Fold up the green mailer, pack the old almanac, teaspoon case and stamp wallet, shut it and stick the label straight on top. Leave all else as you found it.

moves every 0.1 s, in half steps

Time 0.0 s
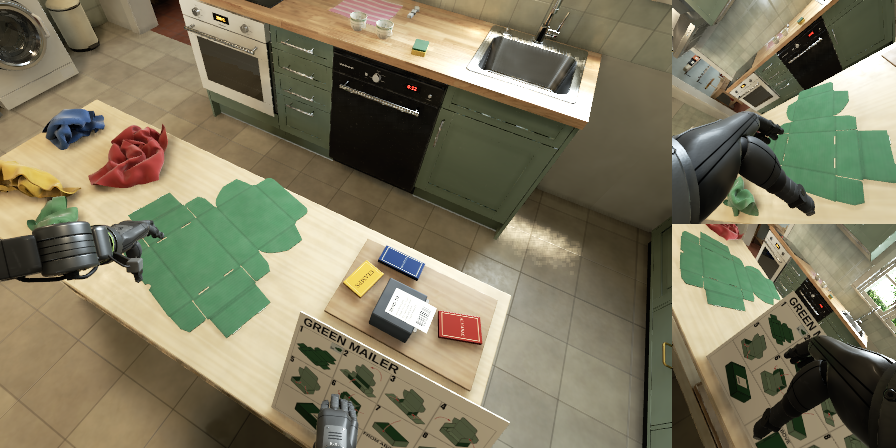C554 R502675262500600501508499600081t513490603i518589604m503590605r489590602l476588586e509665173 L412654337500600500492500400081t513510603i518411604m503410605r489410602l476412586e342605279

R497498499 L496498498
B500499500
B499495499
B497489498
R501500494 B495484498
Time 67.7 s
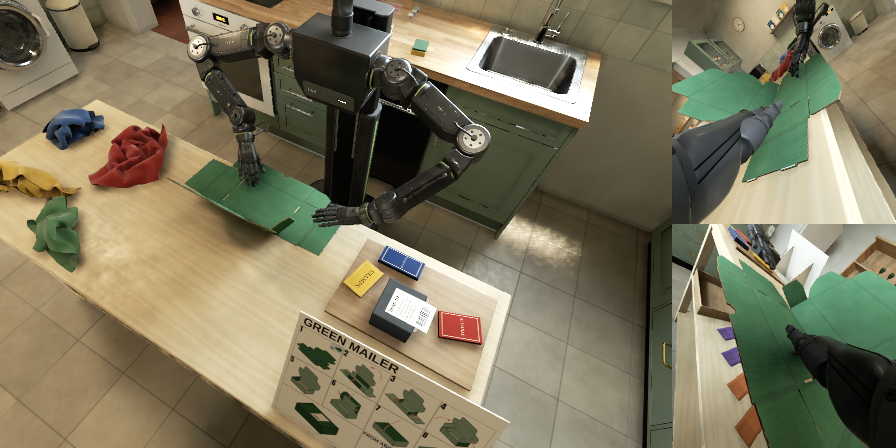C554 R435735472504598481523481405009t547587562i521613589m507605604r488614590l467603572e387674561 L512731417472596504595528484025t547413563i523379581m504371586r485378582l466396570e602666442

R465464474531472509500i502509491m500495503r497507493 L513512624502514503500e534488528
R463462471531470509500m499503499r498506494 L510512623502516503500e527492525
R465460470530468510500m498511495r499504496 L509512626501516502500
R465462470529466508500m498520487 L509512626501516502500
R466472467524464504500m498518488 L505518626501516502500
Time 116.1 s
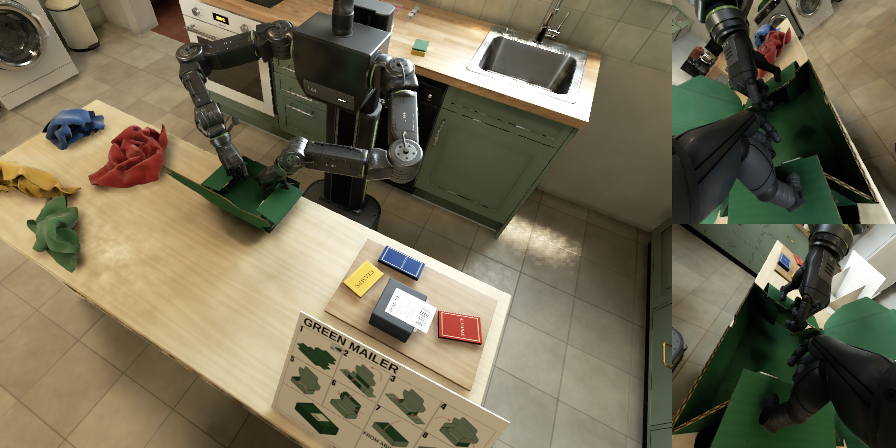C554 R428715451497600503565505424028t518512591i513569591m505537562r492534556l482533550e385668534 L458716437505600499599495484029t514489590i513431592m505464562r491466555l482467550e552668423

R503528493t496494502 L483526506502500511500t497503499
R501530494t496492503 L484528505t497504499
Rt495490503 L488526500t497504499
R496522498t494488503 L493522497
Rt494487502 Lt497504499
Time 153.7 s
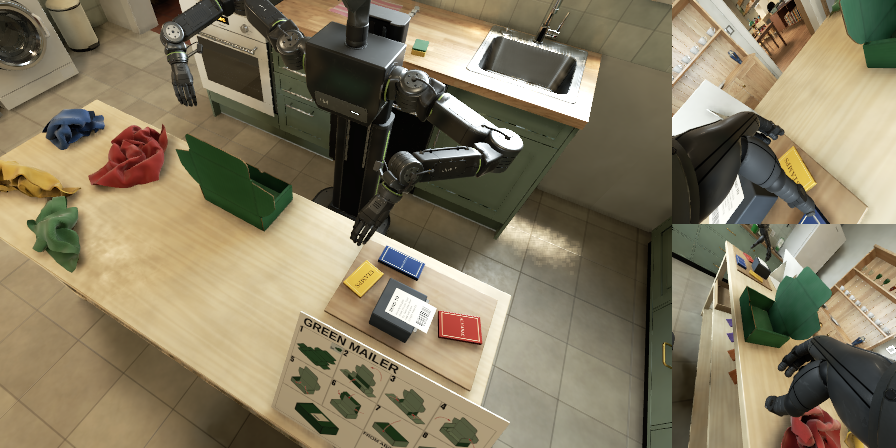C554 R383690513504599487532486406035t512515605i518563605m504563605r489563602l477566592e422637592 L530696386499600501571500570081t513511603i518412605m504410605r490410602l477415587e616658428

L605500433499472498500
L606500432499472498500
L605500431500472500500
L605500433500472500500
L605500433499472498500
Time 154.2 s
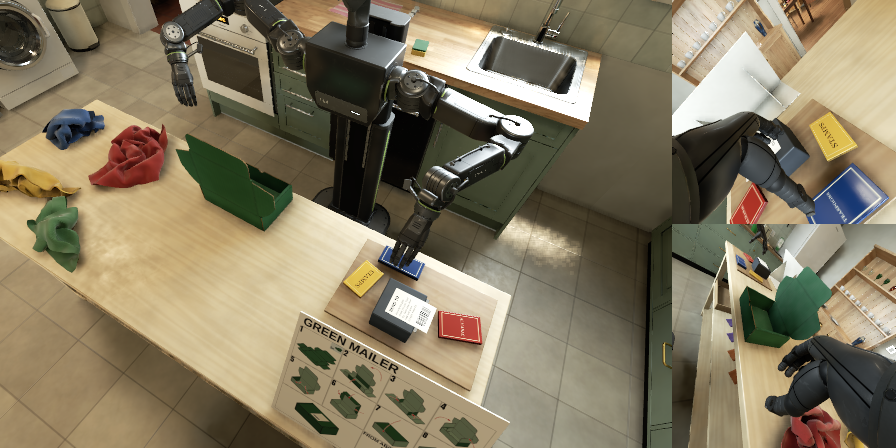C554 R383689513504599487532486406035t512515605i518563605m504563605r489563602l477566592e422637591 L552696372499600501556500583081t513511603i518412605m504410605r490410602l477415587e624654437

L605500433497472499500
L603502430497474499500
L599506428499474498500
L593512422499472498500
L587520416500472500500
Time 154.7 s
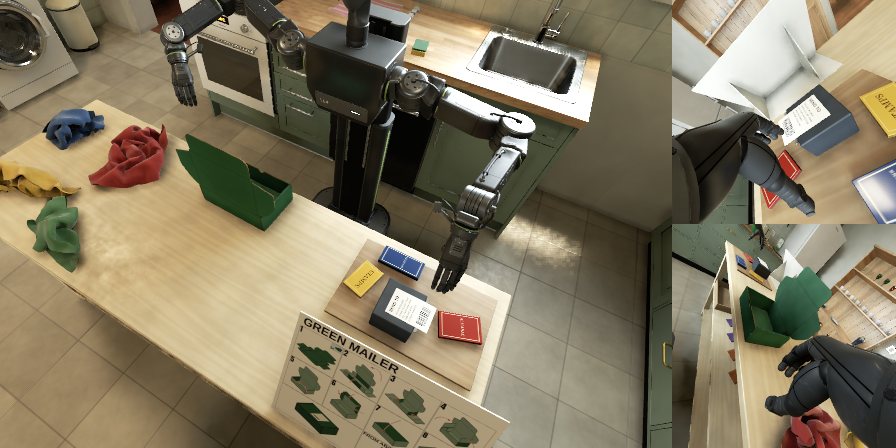C554 R383689513504599487532486406035t512515605i518563605m504563605r489563602l477566592e422637591 L575697356500600501537500593081t513511603i518412605m504410605r490410602l477415587e626654439

L576530409500474500500
L566538405499474498500e462520453
L557544402496476498500e449526447
L548542407496476498500e441526442
L531532436
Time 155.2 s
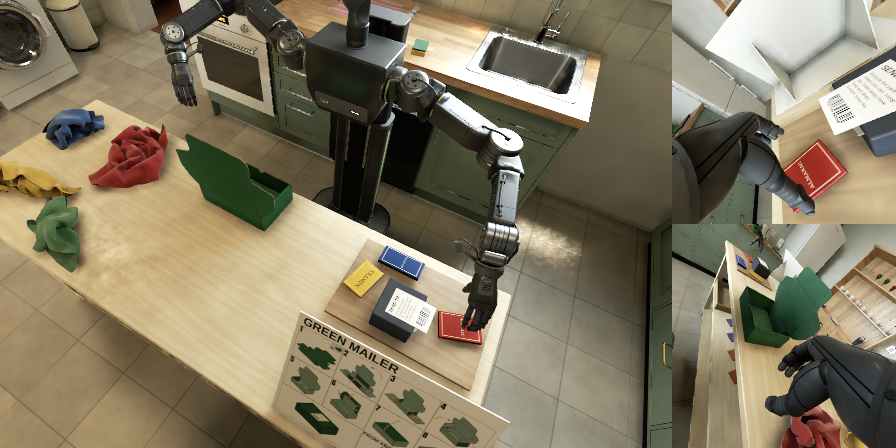C554 R383689513504599487532486406035t512515605i518563605m504563605r489563602l477566592e422637592 L591707333499600501517499599081t513511603i518412605m504410605r490410602l477415587e617659428

hold
hold
hold
hold
L500500500
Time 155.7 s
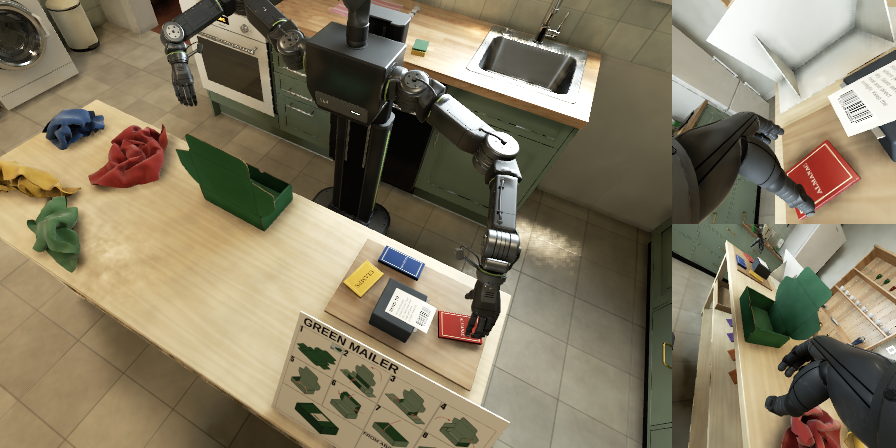C554 R383689513504599487532486406035t512515605i518563605m504563605r489563602l477566592e422637592 L592708331500600500515500599081t513511603i518412605m504410605r490410602l477415587e614660426

hold
L501520502
L502556503
L503582505
L503584505
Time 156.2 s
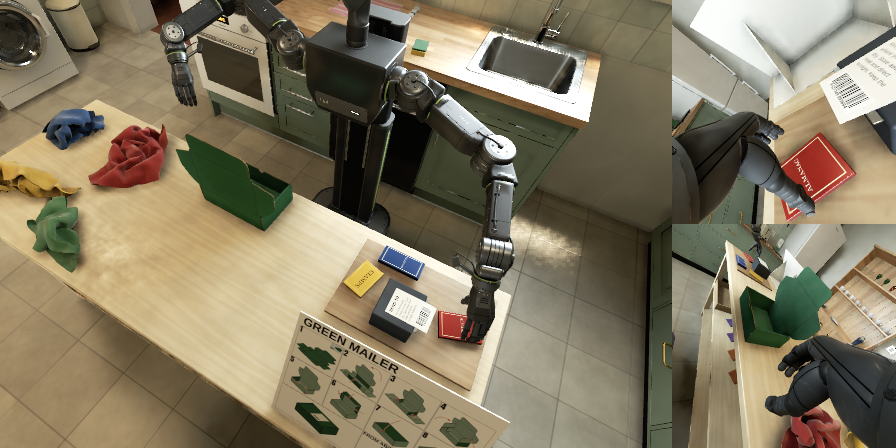C554 R383689513504599487532486406035t512515605i518563605m504563605r489563602l477566592e422637592 L592716331500600500516500599081t513511603i518412605m504410605r490410602l477415587e613663426

L502572503
L502562503
L501546502
L501524502
L501508502
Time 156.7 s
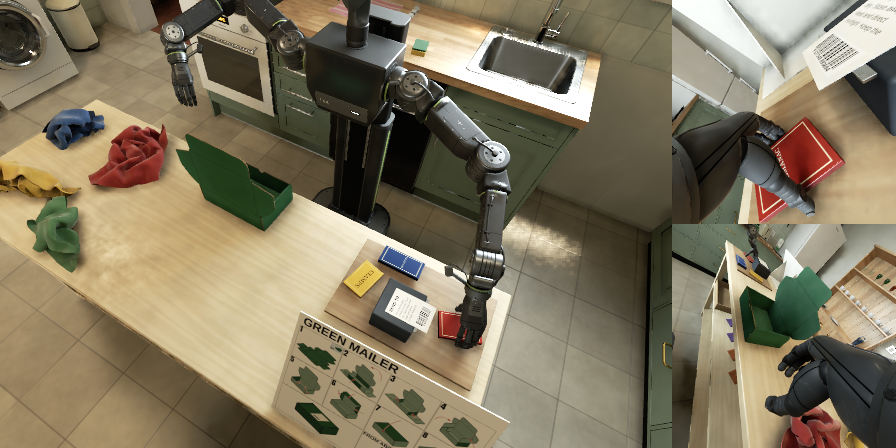C554 R383689513504599487532486406035t512515605i518563605m504563605r489563602l477566592e422637592 L592729331500600500515500599081t513511603i518412605m504410605r490410602l477415587e611667425

hold
L501498502500502500500
hold
hold
hold
Lt500493501i500505500m500506500r500505500l499504502
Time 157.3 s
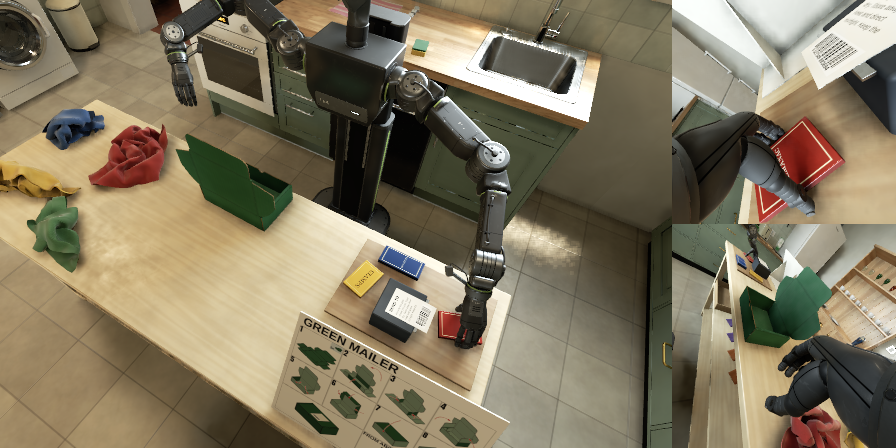C554 R383689513504599487532486406035t512515605i518563605m504563605r489563602l477566592e422637592 L592729331500600500516500599081t513511603i518412605m504410605r490410602l477415587e611667425

hold
Li500504500m500506500
Lt500499501i500496499m500501501r500504500
Lt500493503i500499500m500502501r500505500
Lt500483503i500505501m500504500
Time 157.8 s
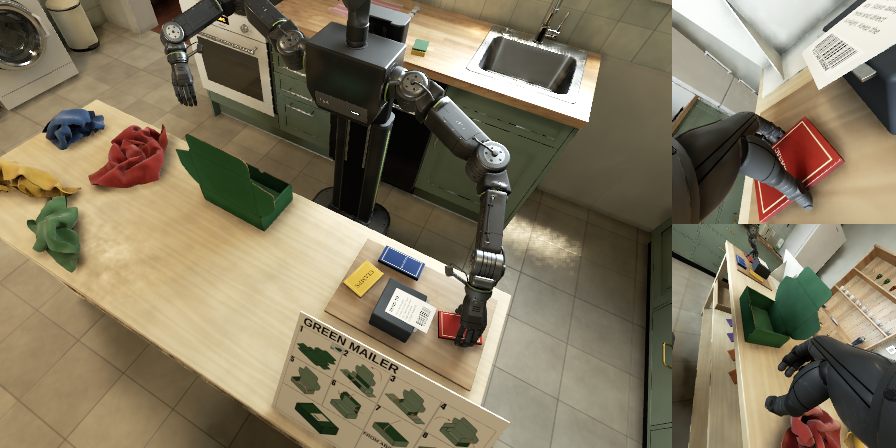C554 R383689513504599487532486406035t512515605i518563605m504563605r489563602l477566592e422637592 L592729331500600500516500599077t513505605i517416606m504416606r490418603l477421590e611667425

Lt501476502i500511502m500507500
Lr500503500
Lt500478501i500512502m500508500r500504500l500499500
Li500513502
L499488503r500505501
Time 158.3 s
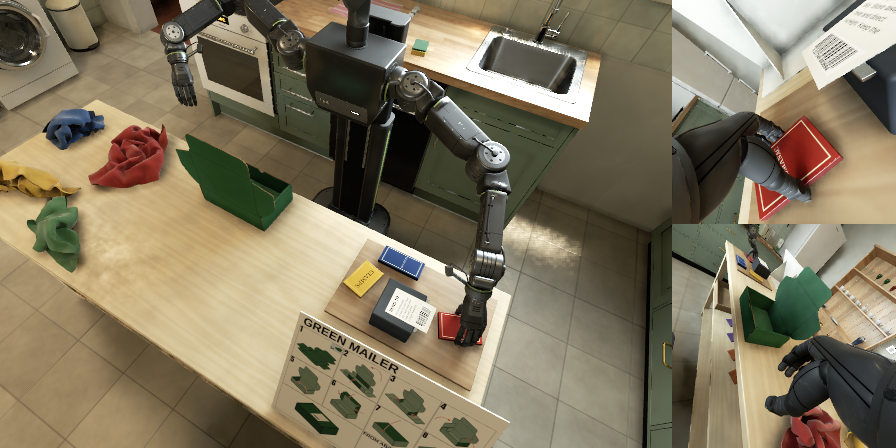C554 R383689513504599487532486406035t512515605i518563605m504563605r489563602l477566592e422637592 L592729331500600500516500599071t513501606i517417606m504418605r489418602l477420590e611667425

L499468503t499479501
L507438512
L519408531
L523390549
L519384561
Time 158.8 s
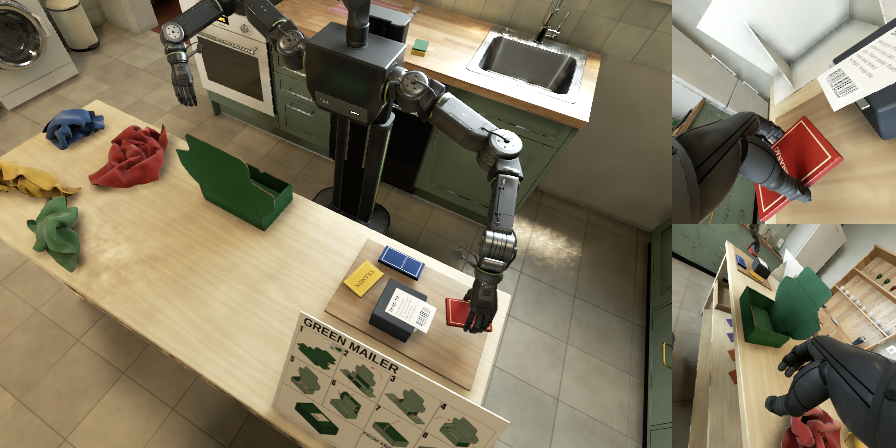C554 R384689513504599487532486406035t512515605i518563605m504563605r489563602l477566592e422637592 L595712337500600500516500599071t513501606i517418606m504418605r489419603l477420590e618661430

L494402570501502502500
L458428577501506502500
L423460580503508501500
L402482581502508499500
L394494579503510501500
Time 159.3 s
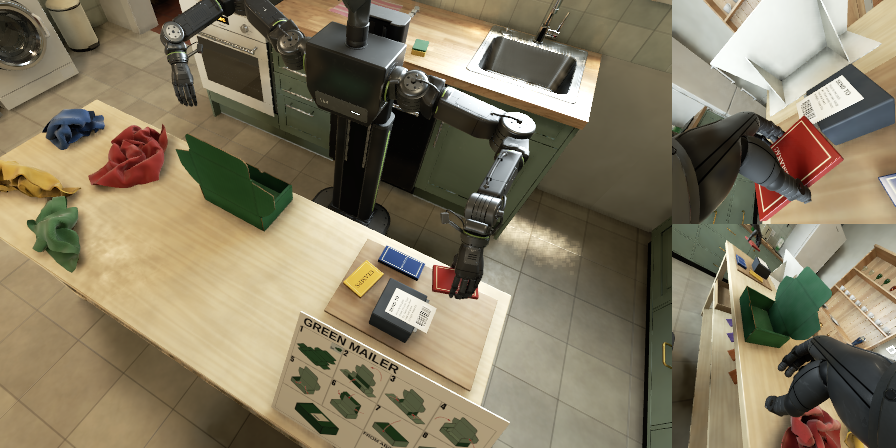C554 R383689513504599487532486406035t512515605i518563605m504563605r489563602l477566592e422637592 L582700353501600499520500598071t513501606i517418606m504418605r489419603l477420590e626654439

L391498579501510502500
L391500579501510502500
L389500580501510502500
L389500580501510502500
L388500578501510502500
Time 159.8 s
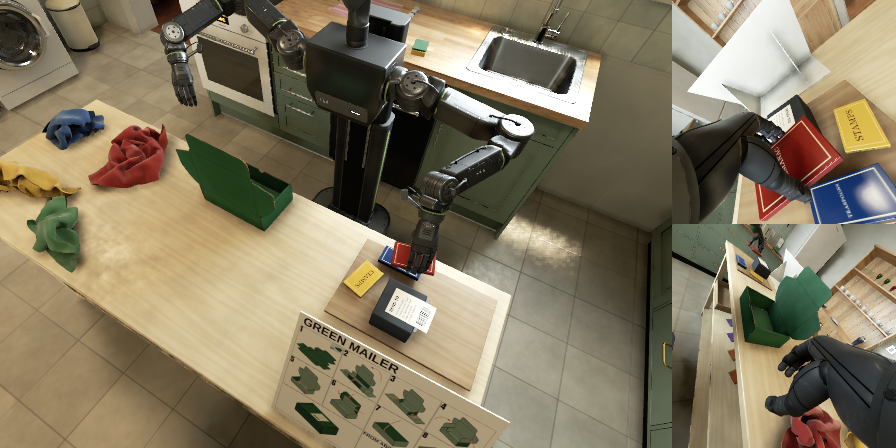C554 R383689513504599487532486406035t512515605i518563605m504563605r489563602l477566592e422637591 L557701370500600499527501596071t513501606i517418606m504418605r489419603l477420590e625655438

L390500577501510502500e466520460
L390500577503510501500t498479501i500511502r501503500l500501500e457522453
L391498579502508499500e449522447
L391500579500508500500
L393500578500510500500e429524442
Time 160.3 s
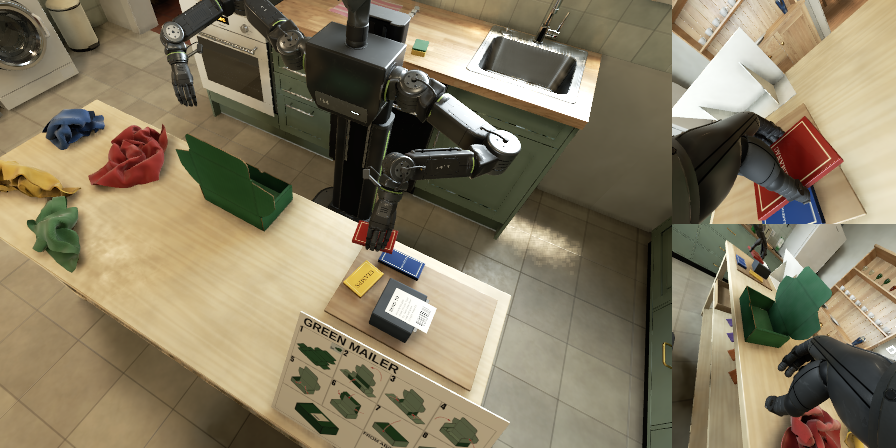C554 R383690513504599487532486406035t512515605i518563605m504563605r489563602l477566592e422637591 L532701387500600500534500594071t512501606i518417606m504418605r490418602l477421590e615660427

L392500576501510502500e417498438
L390498577501510502500e408462434
L393498578501510502500e396434435
L394498577500510500500e386422444
L396498576500508500500e375420453
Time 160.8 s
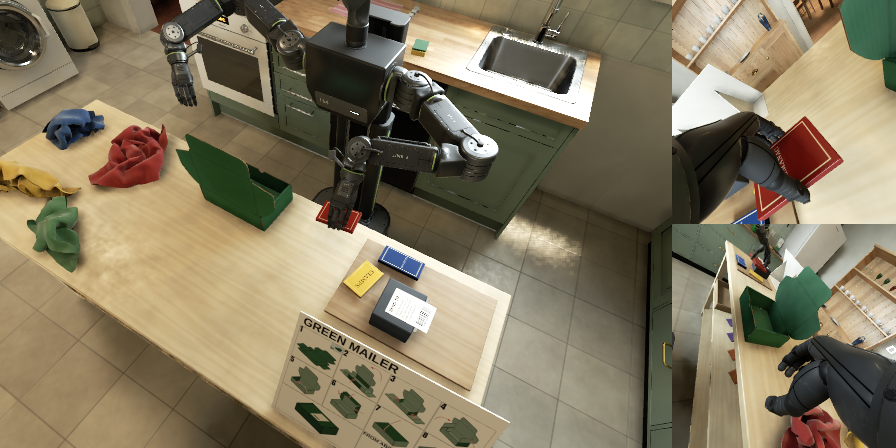C554 R383690513504599487532486406035t512515605i518563605m504563605r489563602l477566592e422637592 L506701404500600500541500591071t512501606i518417606m504418605r490418602l477421590e594652413

L396498576500508500500t501479501r500505501e361424465
L394498577500510500500e354426480
L394498577501510502500e348424497
L394498577501510502500e345420515
L393498575501508502500e348418532
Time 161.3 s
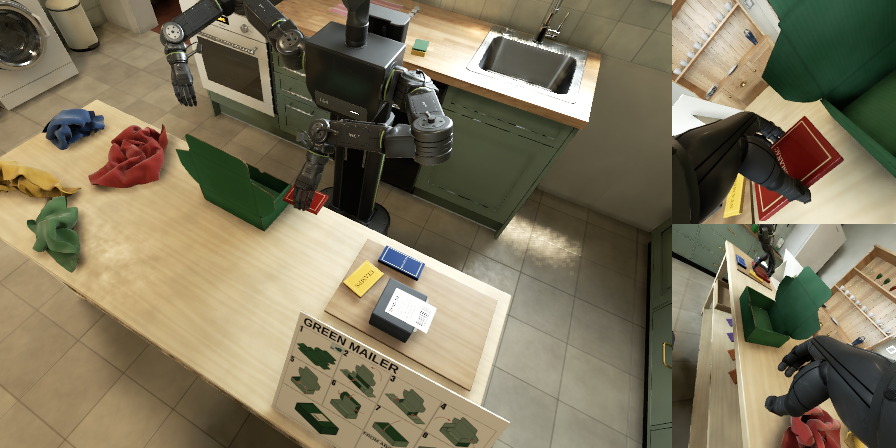C554 R383690513504599487532486406035t512515605i518563605m504563605r489563602l477566592e422637592 L482701420500600500547500588071t513501606i518417606m504418605r490418603l477421590e561635409

L392498573500508500500e350422550
L390498570500506500500e360444558
L387500565501506502500e373476557
L384500560501504502500e384506552
L381500554e393538544
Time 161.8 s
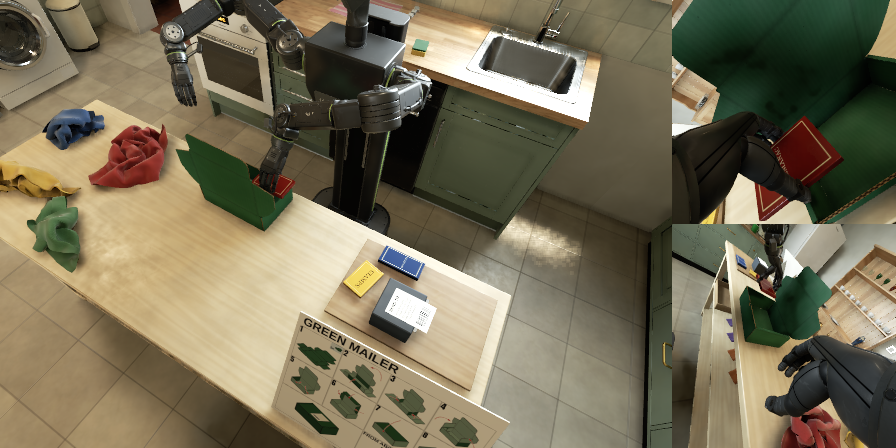C554 R383690513504599487532486406035t512515605i518563605m504563605r489563602l477566592e422637592 L458702433501600500550500587071t513501606i518418606m504418605r490418603l477421590e530625420

L380500550e404570535
L379500548e408590538
L402500539e430586531
L444500523e460554520
Le487526506
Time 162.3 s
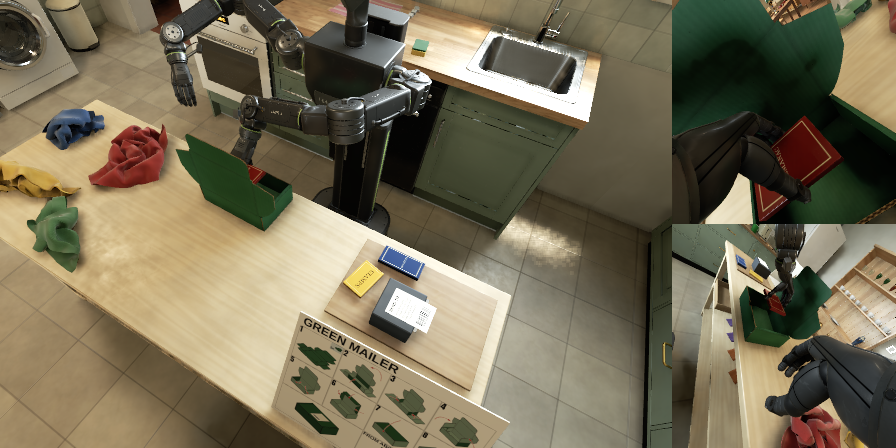C554 R383690513504599487532486406035t512515605i518563605m504563605r489563602l477566592e422637592 L434702443501600500550499586071t513501606i518418606m504418605r490419603l477421590e512639428

hold
hold
hold
hold
L504532500e498532497
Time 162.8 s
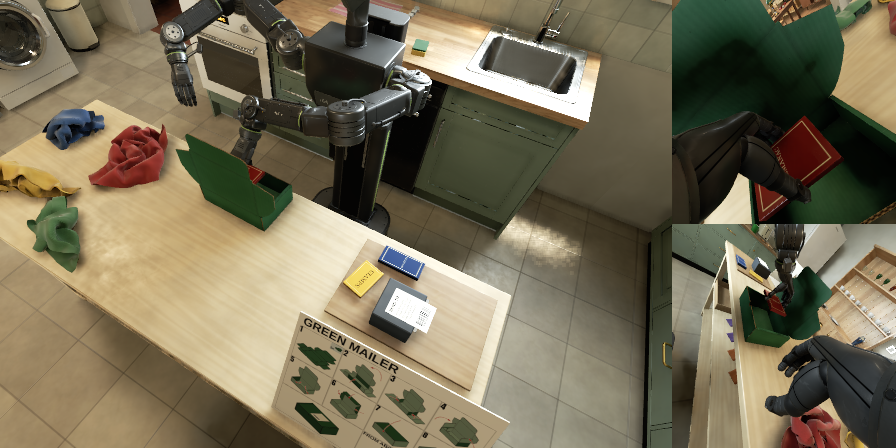C554 R383690513504599487532486406035t512515605i518563605m504563605r489563602l477566592e422637592 L434702442500600500550500586071t513501606i518418606m504418605r490419603l477421590e512640428

L508568498e495556496
L507594496e498586492
L505598497e499596498
L504594500e501592502
L504582502e501580506
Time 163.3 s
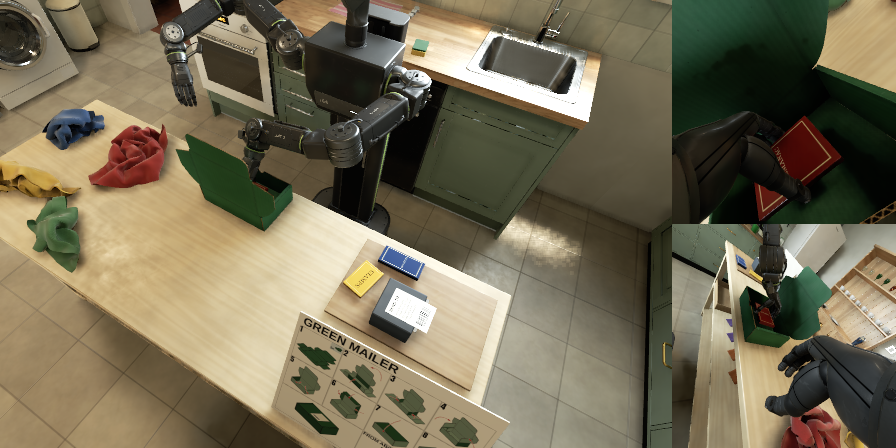C554 R383690513504599487532486406035t512515605i518563605m504563605r489563602l477566592e422637592 L434723442500600500550499586071t513501606i518418606m504418605r490419603l477421590e512657427

L504564502e502566508
L504544502e502548508
L503524501
hold
hold
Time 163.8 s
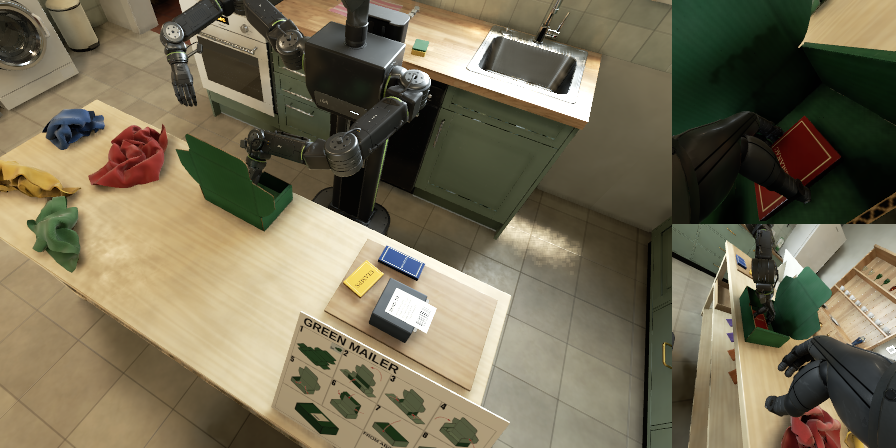C554 R383690513504599487532486406035t512515605i518563605m504563605r489563602l477566592e422637592 L434731442500600500550500586071t513501606i518418606m504418605r490419603l477421590e512667428

hold
Lt499479501i499511501m500508500r500503500
hold
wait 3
L503496501t499490501i500505501m500504500r500502500
L503494501t501500500i500500501m500501500r500500501
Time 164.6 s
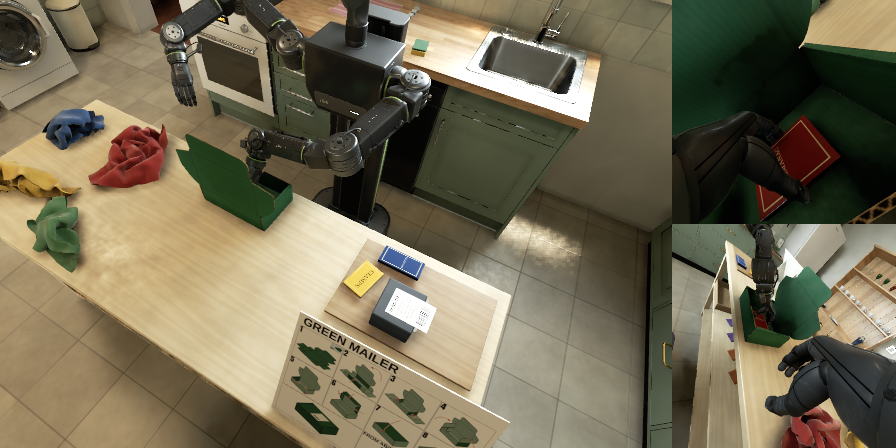C554 R383690513504599487532486406035t512515605i518563605m504563605r489563602l477566592e422637592 L434730442500600500550500586072t513502605i517418606m503418605r489418602l477421590e512667428

Lt500501500i500499500m500499500r500499500l500499500
L503490501t500501500i500499500m500498500r500498500l501500500
L503472501t500501500i500498500m500497500r500497500l500498499e496474498
L503450501t500502499i500497499m500497500r500497500l500497499e495452496
L503422501t500504499i500497499m500494500r500494500l499494498e496422493
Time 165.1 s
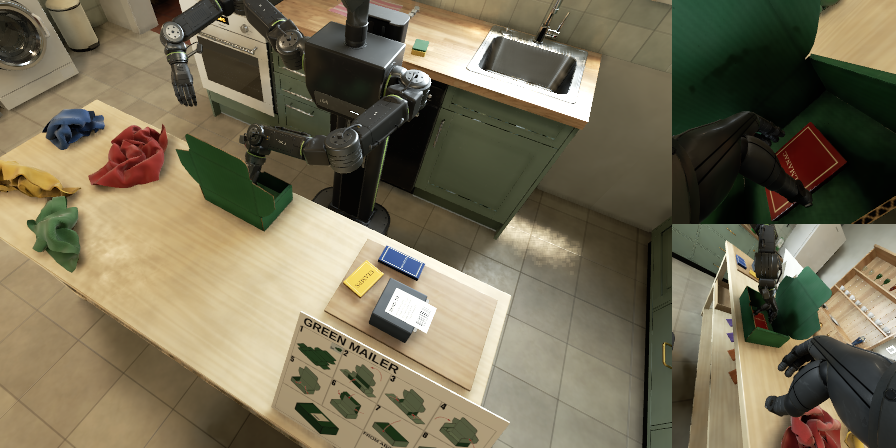C554 R383690513504599487532486406035t512515605i518563605m504563605r489563602l477566592e422637592 L434724442500600500550500586077t513505605i517416606m503415605r489415603l477418589e512663427

Re497508499 L504400500t500505499i500496499l499494497e497404495
L510388496t500504499l500494497e506398494
L521388492t500503499i501496499l500496498e516402492
L551422476e542418477
Re498498497 L584458460e565424465
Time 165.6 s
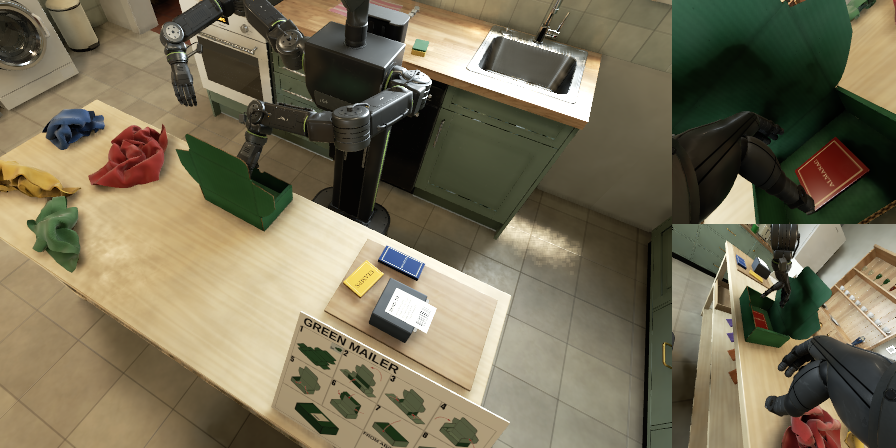C554 R383690513505599487532486406035t512515605i518563605m504563605r489563602l477566592e422638592 L440703439499600500551500586081t513510603i518411604m503411605r489410603l477412585e515642424

L606484447e581418464
L615498443e584416472
L616504445e589434473
L616504445e598460468
L615504443e607482465
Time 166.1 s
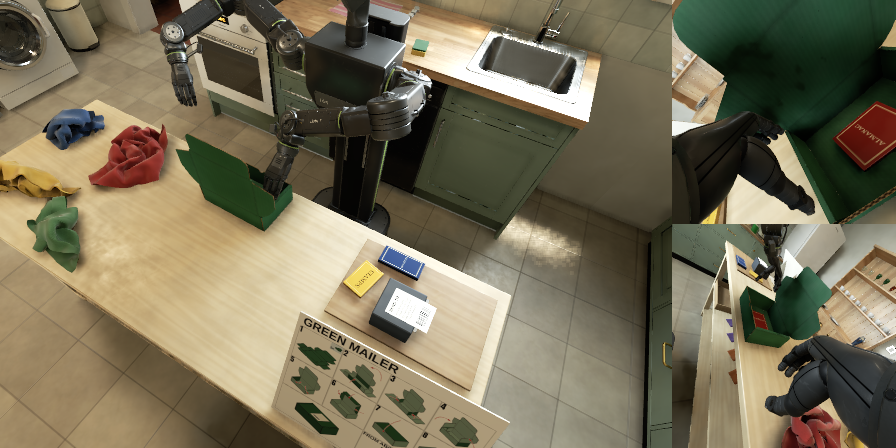C554 R383690513505599487532486406035t512515605i518563605m504563605r489563602l477566592e422637592 L464703427499600500551501586081t513510603i518411604m503411605r489410603l477412586e535626417

L617506442e614492468
L617506442e618498474
L616506445e629510477
L616506445499498498500
L616506445
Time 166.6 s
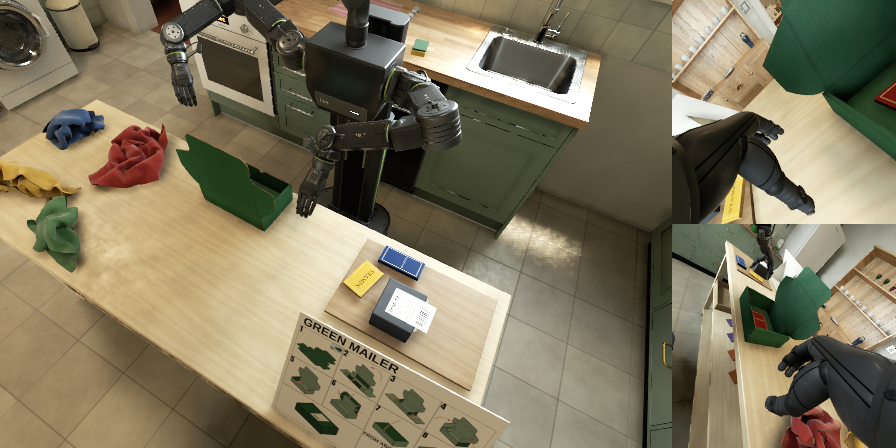C554 R383690513505599487532486406035t512515605i518563605m504563605r489563602l477566592e422637592 L490704415499600500550501586081t513510603i518411604m503411605r489410603l477412586e564627411

L616506445
L614506444e649542517
L614506444e652564529
L615506446e651572543
L615504443e644572559
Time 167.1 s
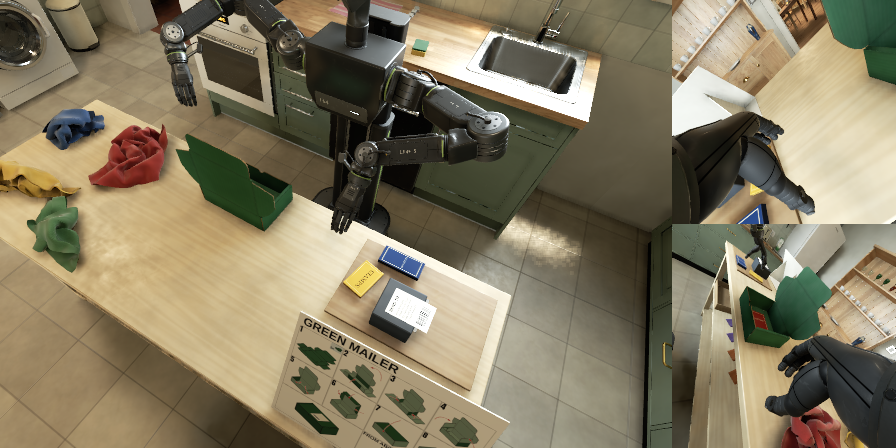C554 R383690513505599487532486406035t512515605i518563605m504563605r489563602l477566592e422637592 L513705403499600500550500587081t513510603i518411604m503411605r489410603l477412586e597638416

L615504446e626566571
L615506446e612556579
L614506444500498500500e594548581
L614504444
L614506444
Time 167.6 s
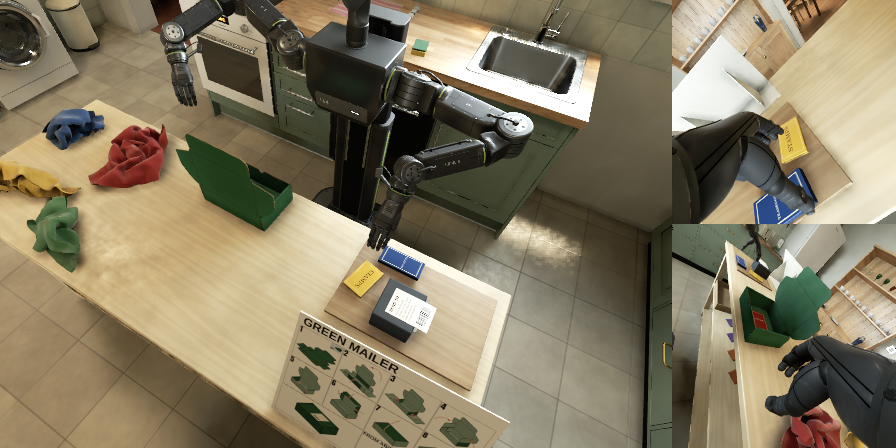C554 R383689513504599487532486406035t512515605i518563605m504563605r489563602l477566592e422637592 L538706391499600500549500587081t513510603i518411604m503411605r489410603l477412586e622650434

L614506444
L607504448
L575502466
hold
L510500496
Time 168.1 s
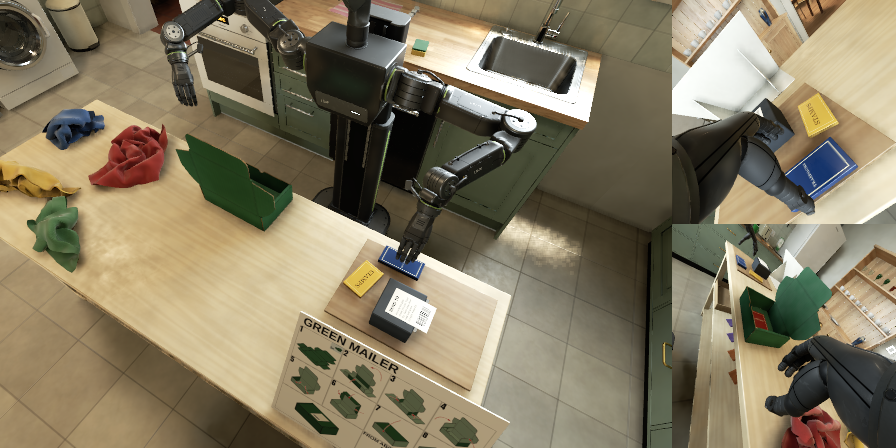C554 R384689513504599487532486406035t512515605i518563605m504563605r489563602l477566592e422637592 L558707382499600500549500587081t513510603i518411604m503411605r489410603l477412586e630657446

hold
hold
hold
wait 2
L499500503
hold
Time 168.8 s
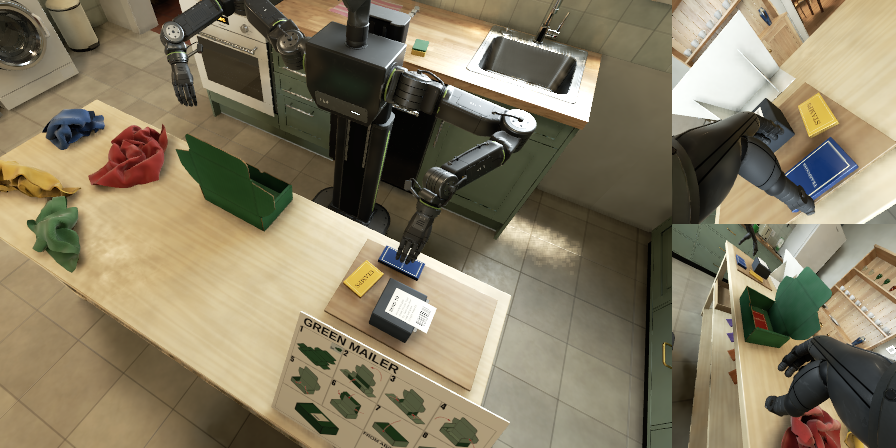C554 R383689513504599487532486406035t512515605i518563605m504563605r489563602l477566592e422637591 L558708382500600500549500587081t513510603i518411604m503411605r489410603l477412586e630656446

hold
hold
L503538501t500495501i500503501m500503500r500502500l500502501
L502576499i500505501m500505500r500505500l500504502
L503590501
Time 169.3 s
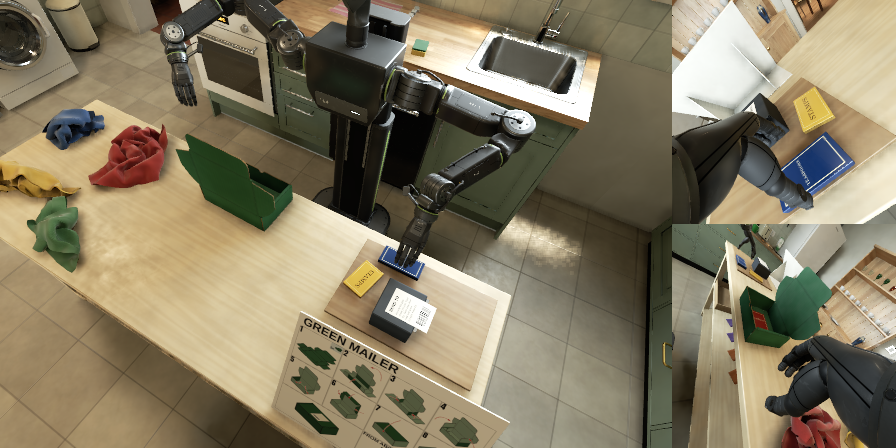C554 R383689513504599487532486406035t512515605i518563605m504563605r489563602l477566592e422637591 L558716381500600500549500587078t513506604i518417606m503414605r489414603l477415587e630656445

L503580501t500496501i500499500m500499500r500503499
L503566501500498500500t500491502i500499500m500501500l500501501
L501554502t500499500i500497499m500499500l499500500
L501536502t500496501m500502500l500501500
Lt500491501i500502501m500503500
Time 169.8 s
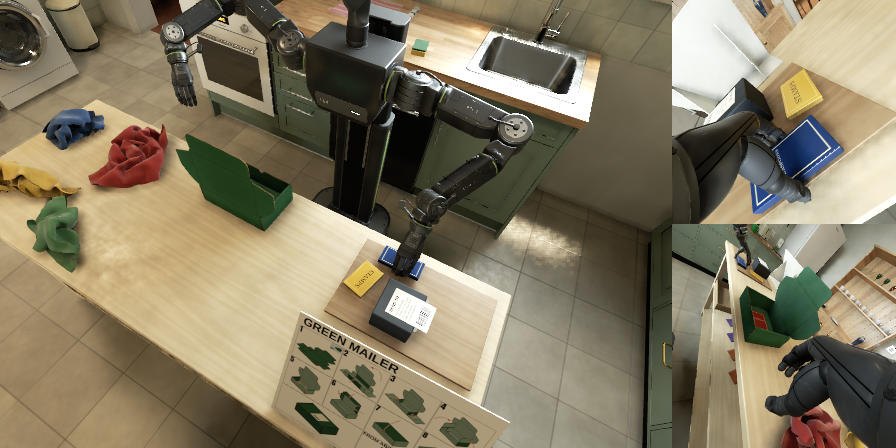C554 R383689513504599487532486406035t512515605i518563605m504563605r489563602l477566592e422637591 L558729381500600500549500587072t513500605i518418607m503415605r489416602l477418589e627656441

Lt500486501i500504501m500505500
hold
L501498502t500512498i500497499m500499500
Lt500517498i500493498
Lt500517497i500492497
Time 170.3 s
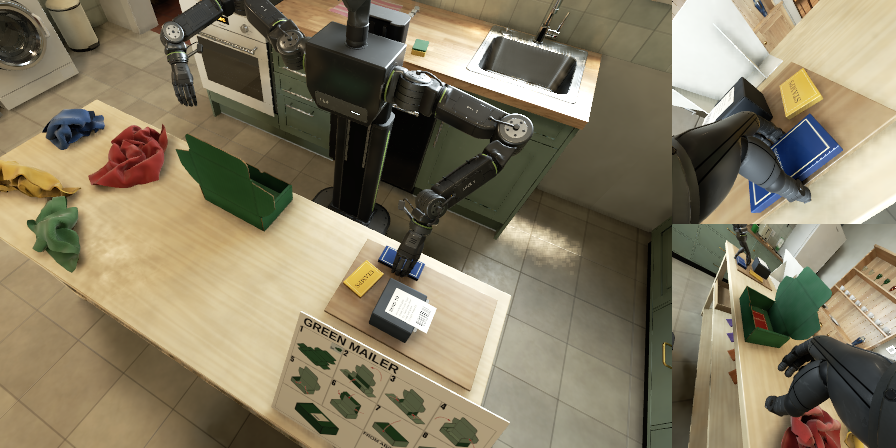C554 R383689513504599487532486406035t512515605i518563605m504563605r489563602l477566592e422637591 L558729381500600500548500587076t513505605i518417606m503417605r489416602l478419589e627656441

Lt500502499i500496498m500503500r500504500l499503502
Lt500490500i500505500m500509500r500506500l499505502
Lt500487501i500509500m500510500r500506500
Lt500495500m500505500r500506500l500503501
Lt500496500i500492498m500504500r500506500
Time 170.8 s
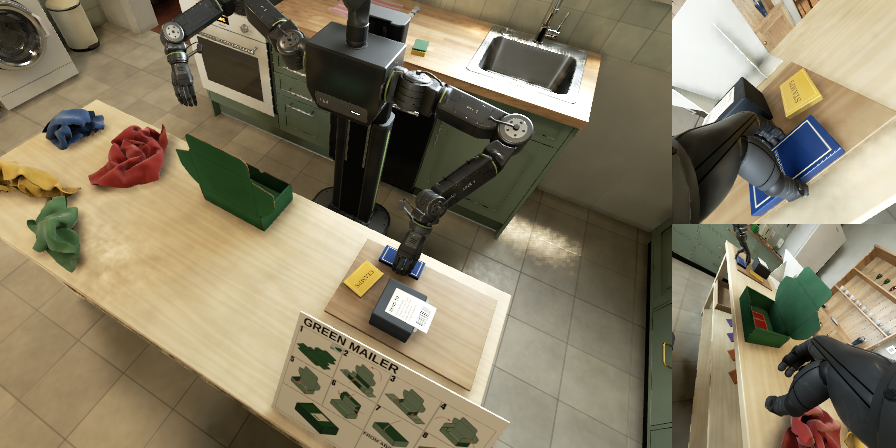C554 R383689513504599487532486406035t512515605i518563605m504563605r489563602l477566592e422637592 L558729381500600500548500587060t513497605i517424606m504425606r489424602l477424591e627656441

Lt500497500i500493500m500501500r500503500l501500500
Lt500487500i500501501m500504500l500499500
Lt501478498i500512502m500506499
Lt501477498i500512502m500507499r500503500
Lt500479497i500509500m500511498r500506500l500502500
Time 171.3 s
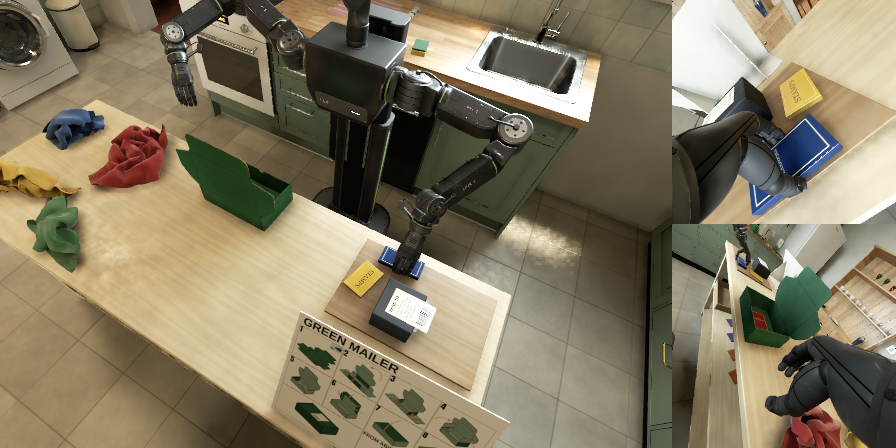C554 R383689513504599487532486406035t512515605i518563605m504563605r489563602l477566592e422637591 L558729381500600500549500587056t514492605i517423607m503424605r489424602l477423591e627656441

L501496502m500512499
L501480502t500479497l500502500
L501456502m501511499r501506500
L501424502t499478497
L499398503
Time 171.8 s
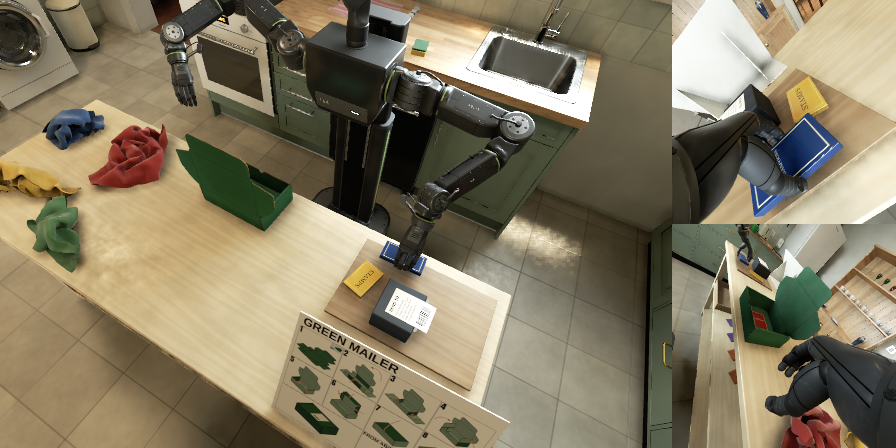C554 R383689513504599487532486406035t512515605i518563605m504563605r489563602l477566592e422637592 L558722381500600500548500588055t514492605i517425607m503425606r489426602l477426591e629656443

L490384506
L474388516
L445414529
L417446544
L398474551500502500500
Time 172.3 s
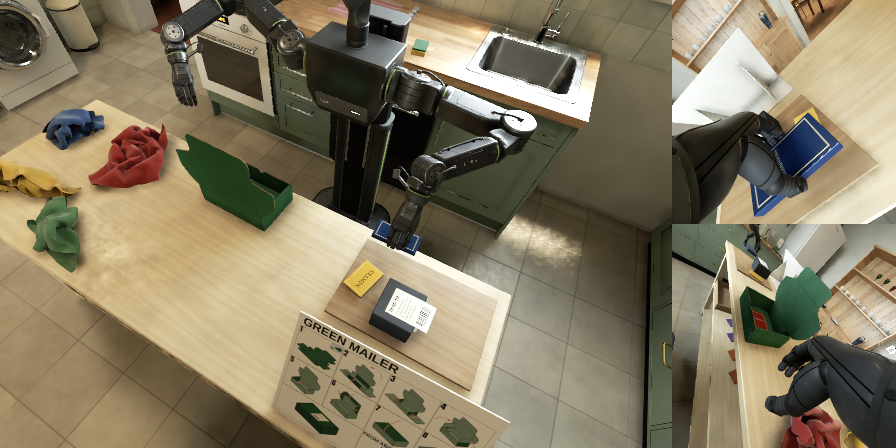C554 R384689513504599487532486406035t512515605i518563605m504563605r489563602l477566592e422637592 L547701387500600500548500588055t514492605i517425607m503425606r490426602l477426591e628654442

L391492555t497478496
L390498558
L390500558
L390500558
L390500558t498480497i500505500
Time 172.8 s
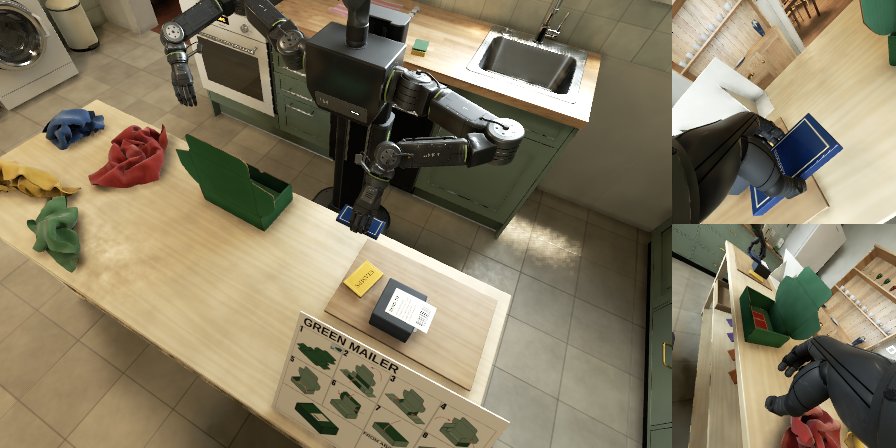C554 R383689513504599487532486406035t512515605i518563605m504563605r489563602l477566592e422637591 L522701399500600500549500587055t513493604i517425607m503425606r490426602l477426591e612647424

L390500558t498481498i500504500m500510499r500505500e382472430
L390500558t498483498i500503500m500509499e371462439
L390500558t498484499e357444451
L391500560500502500500t498485499i500502500r501504500e351430467
L392498557m501508499e342420487
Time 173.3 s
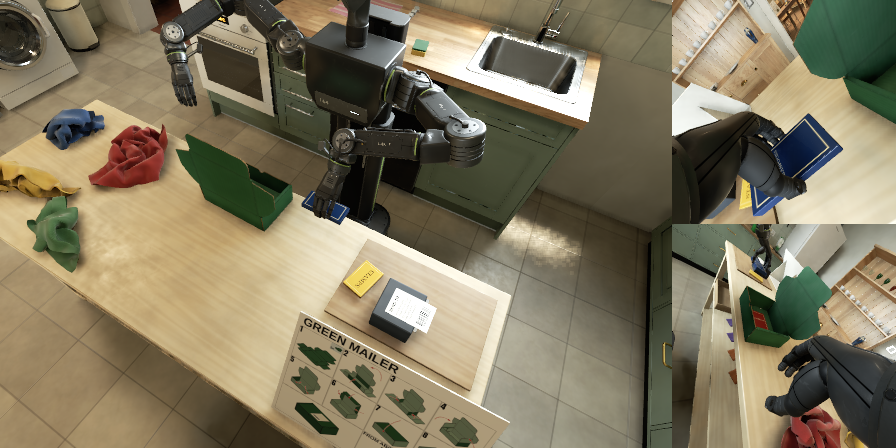C554 R383690513504599487532486406035t512515605i518563605m504563605r489563602l477566592e422637592 L496701412500600500549500587056t512493605i517424606m503426605r489426602l477426591e582638410

L394498556t499482498i500503500m501509499e347426503
L394498556t500479498i500505501r500505500e349434518
L395500558t500479497e359458526
L392500557t500478497i500507500m500511499l500501500e371494523
L392500557t500477496m500512498e381516524
